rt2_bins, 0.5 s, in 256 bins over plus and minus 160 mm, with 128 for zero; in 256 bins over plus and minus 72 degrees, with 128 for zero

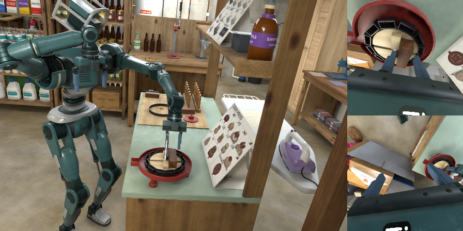R 372 -239 408, 0 0 -100, 26 97 0, 110. L 650 -2 129, 23 -34 -91, 82 57 0, 44. Base. Camera 1225 -990 798, -47 78 -41, 83 54 9

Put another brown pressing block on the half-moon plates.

0 128 128 128 128 128 128 0 84 212 133 137 133 102 145 128 128 128
